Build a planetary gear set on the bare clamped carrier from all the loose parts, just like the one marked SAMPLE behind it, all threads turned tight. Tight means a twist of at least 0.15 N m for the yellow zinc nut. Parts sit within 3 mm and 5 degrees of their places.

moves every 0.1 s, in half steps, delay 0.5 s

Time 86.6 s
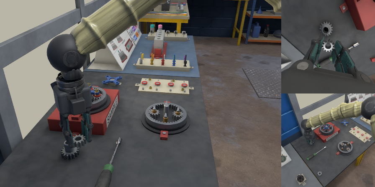C528 R460604387499600500588501548035e559490430

R596488590502518499500e596474554
R596488590500518497500e598480550
R596488590499518498500e601482547
R598490588500516497500e603486546
R590492582500516497500e595492540
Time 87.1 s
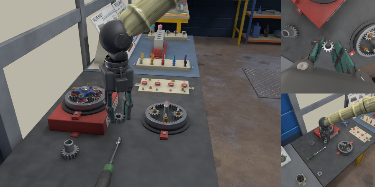C528 R486601411500600500594501534035e583479447

R577500572502514499500e582498532
R554522549502510499500
R530542528
R510548513
R502538503502502499500e481512505
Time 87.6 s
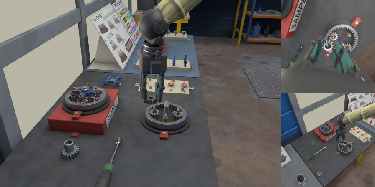C528 R511598435499600499598501518035e610474461

R502520499e488508504
Re497502502
hold
hold
hold
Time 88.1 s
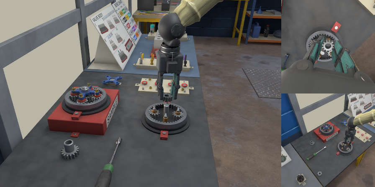C528 R524604447500600500599500511035e620475466

hold
R500508500
R500520500
R499530498
R499532498
R502520499
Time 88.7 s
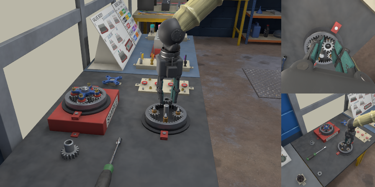C528 R524607447500600500599500510035e619476467

R502508499
hold
hold
R500500500500502500510
R500500500500502500508
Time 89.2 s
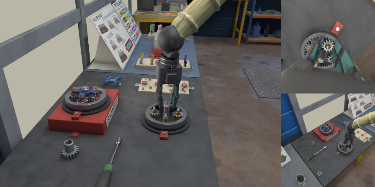C528 R524614447500600500599500510035e615477467

hold
hold
hold
hold
R500486497
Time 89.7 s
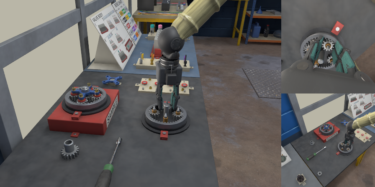C528 R524614447500600500600500510044e614477467

R501468494e521494501
R500450477500502500500
R499444457500506500503
R496462424500508500500e491464459
R495486397500512500500e465466446
R497506383499514498500e447466433
R497512377499516498500e439466423
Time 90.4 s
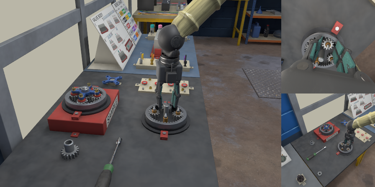C528 R524611446500600500600500509043e616477466

R496514373498516501500e437470420
R496514373498516501500e437472414
R496514373498516501500e439476410
R496514373498514501500e441480406
R496514373497514500500e444484404
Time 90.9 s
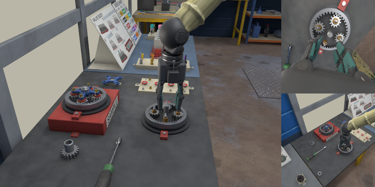C528 R523604425500600500600500500046e611467454

R498514374497516500500e447488401
R496514376498516501500e452492398
R496514376498516501500e455496398
R497512380498514501500e461500403
R497512393497512500500e469502415
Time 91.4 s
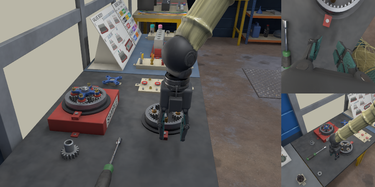C528 R523608391500600501599500486046e594459429

R496508421497510500500e477504439
R497506451e487504464
R498502478498502501500e494504487
R499500493
hold
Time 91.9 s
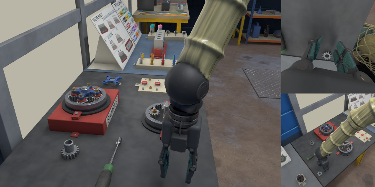C528 R522611358500600501596501472046e582457401

hold
R497512500
R496524498
R498528497
R499524498
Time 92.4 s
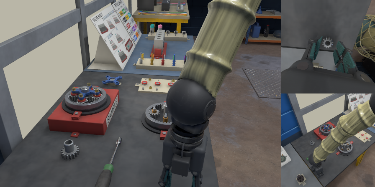C528 R522613346500600500594500467046e579457391

R501514502
R501506502
hold
hold
R500498500500502500460
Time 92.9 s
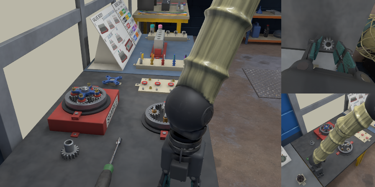C528 R521617346500600500595500467046e576459389

R500498500500502500460
R500500500500500500460
R500500500500500500490
R500500500500500500490
R500500500500500500490
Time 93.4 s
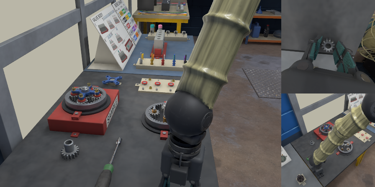C528 R521619346500600500595500467046e575460388

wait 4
R500486503
R500474513500498500500e517490528
R501470540500492500500e522490554
R501476573500488500500e527494576
R499478602500484500500e535498600
R500476620500482500500e544502613
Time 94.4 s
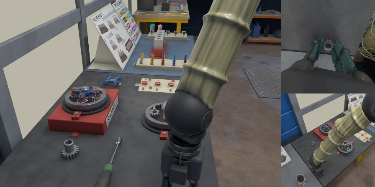C528 R521619346500600500594500467035e575460388

R501474627502480499500e549506617
R502474628502480499500e554510613
R501474627502480499500e560514608
R501474627503480500500e562518604
R499474628503480500500e565522599
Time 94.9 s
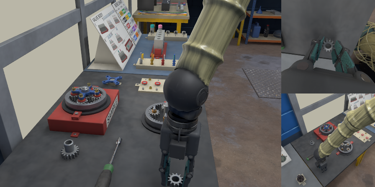C528 R521612361499600500597500475035e582458404

R499476628502480499500e565526592
R499476618502482499500e560528580
R501480601503484500500e552524566
R499498570503488500500
R498518540
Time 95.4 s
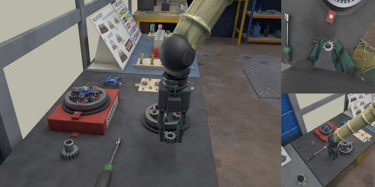C528 R521605395500600499600500493035e597462436

R497532515
R498532504
R500520500
hold
hold
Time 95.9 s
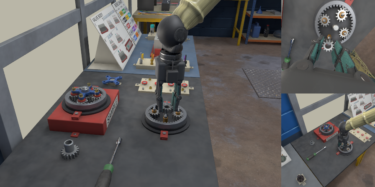C528 R521601424500600499600500509035e612469456

hold
hold
R500498497500498500500
hold
hold
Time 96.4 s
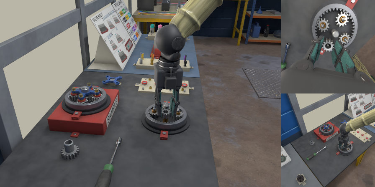C528 R521607426500600500600500509035e608471456

hold
R499504498
R499512498500498500500e494510505
R499520498e489512506
R500524500e484510502
R500524500e484506500
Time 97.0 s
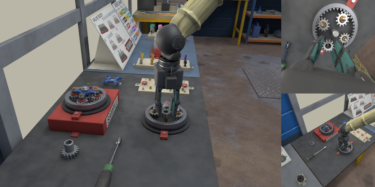C528 R521607426500600500600500510035e608471456

R500520497e486506498
R502510499e492504499
R500504500e497502500
hold
hold
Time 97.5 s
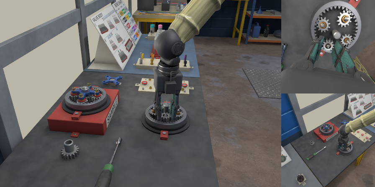C528 R521612426500600500599500511035e606473457

R500500500500500500510
R500500500501500502508
hold
hold
hold
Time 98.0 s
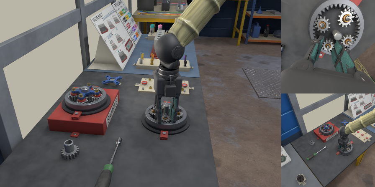C528 R521614426500600500599500511035e604474457

hold
R498484497
R493466495
R474454487e505492493
R450456476e482498486
R416474462e442508472
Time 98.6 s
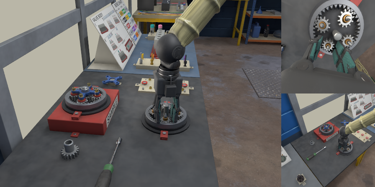C528 R521614426500600500599500511044e604473457

R391492449e412520460
R381502443e400528454
R380502442500500500500e400532451
R381502443e403536449
R378502443e408540445
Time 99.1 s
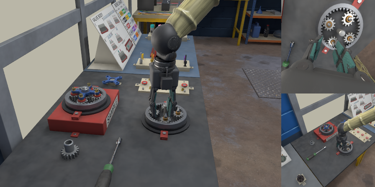C528 R516606423499600500599501511043e604471455

R378504443e413544444
R381502443e414548443
R387502447e420550444
R395502451e429550446
R422502462e449540459
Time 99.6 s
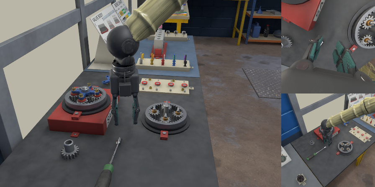C528 R485605409501600500599499511043e579479443

R451502477e469526474
R478498492
hold
R500500500
hold
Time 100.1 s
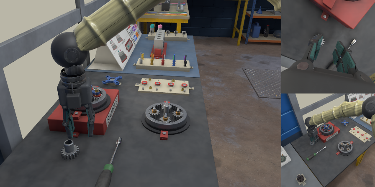C528 R454606394501600500599499511043e556492428

hold
hold
hold
R501500502
hold
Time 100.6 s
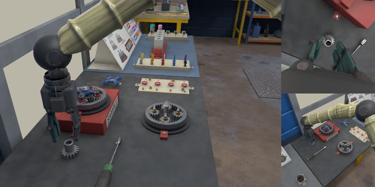C528 R448606391500600500599500511043e552496424

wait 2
R500508497
R502520496
R502530499
R500534500
R500532500
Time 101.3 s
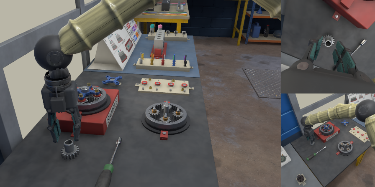C528 R448606391500600500599500511043e552496424

R502524499
R502512499
hold
hold
R500500500500500500460
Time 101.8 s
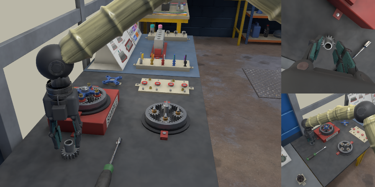C528 R448613391500600500599500511043e551498424

R500500500500500500460
R500498500500500500460
R499498498500500500473
hold
hold
hold
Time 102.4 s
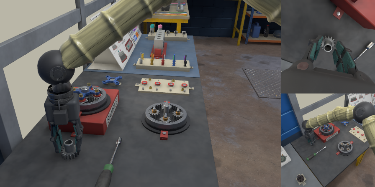C528 R448615391500600500599500511043e550499423

hold
R501482502e508494507
R505464503e515484509
R523440513e531464516
R544430524e550448527
R573442541500502500500e568440543
R597466558e580442556
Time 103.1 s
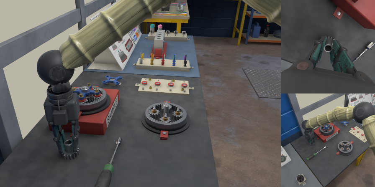C528 R448615390500600500599500511024e550499423

R609482567499504498500e588448563
R613486569e591454563
R615486567500502497500e594458561
R613486566502502499500e596464557
R613486569500504497500e599468554
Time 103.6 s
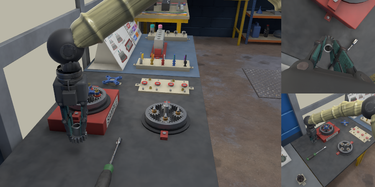C528 R457602396499600500599501510024e560489430

R613486569e603472553
R612486567500502497500e605478552
R611488566502502499500e607482548
R600488559e599488541
R581492548499502498500
